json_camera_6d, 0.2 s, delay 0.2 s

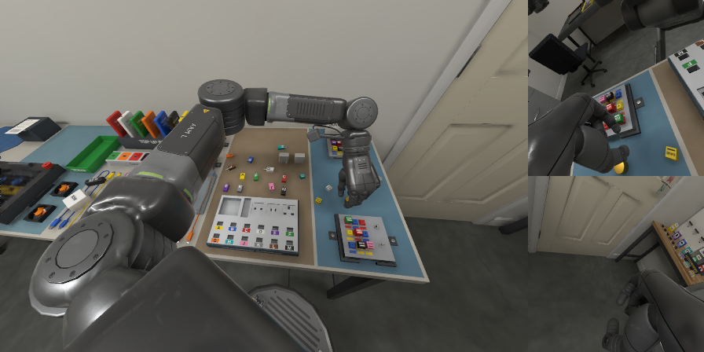R 577 295 196, 7 63 77, 75 -55 37, 10, tips 18 29 107, 18 65 108, 7 43 74, -10 40 66, -21 39 59. L 224 63 491, 7 63 77, -14 -76 63, 10, tips 15 -29 125, 15 -65 126, 6 -43 73, -10 -40 64, -22 -40 57. Base. Head 37 46. Camera 501, -7 -63 -77
{"right": {"position": [0.577, 0.295, 0.196], "rotation": [-0.658, -0.552, 0.512, 0.750, -0.546, 0.375], "gripper": 0.010, "thumb": [0.018, 0.029, 0.107], "index": [0.018, 0.065, 0.108], "middle": [0.007, 0.043, 0.074], "ring": [-0.010, 0.040, 0.066], "little": [-0.021, 0.039, 0.059]}, "left": {"position": [0.224, 0.063, 0.491], "rotation": [-0.988, 0.150, -0.034, -0.137, -0.761, 0.634], "gripper": 0.010, "thumb": [0.015, -0.029, 0.125], "index": [0.015, -0.065, 0.126], "middle": [0.006, -0.043, 0.073], "ring": [-0.010, -0.040, 0.064], "little": [-0.022, -0.040, 0.057]}, "base": [0.000, 0.000, 0.000], "head": [0.650, 0.799]}

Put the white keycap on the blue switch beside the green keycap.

{"right": {"position": [0.577, 0.295, 0.196], "rotation": [-0.658, -0.552, 0.512, 0.750, -0.545, 0.375], "gripper": 0.011, "thumb": [0.018, 0.029, 0.107], "index": [0.017, 0.064, 0.108], "middle": [0.007, 0.044, 0.074], "ring": [-0.010, 0.041, 0.066], "little": [-0.021, 0.039, 0.059]}, "left": {"position": [0.215, 0.025, 0.560], "rotation": [-0.851, 0.441, -0.285, -0.521, -0.639, 0.567], "gripper": 0.010, "thumb": [0.015, -0.029, 0.125], "index": [0.015, -0.064, 0.126], "middle": [0.007, -0.043, 0.074], "ring": [-0.010, -0.040, 0.066], "little": [-0.022, -0.040, 0.059]}, "base": [0.000, 0.000, 0.000], "head": [0.650, 0.799]}
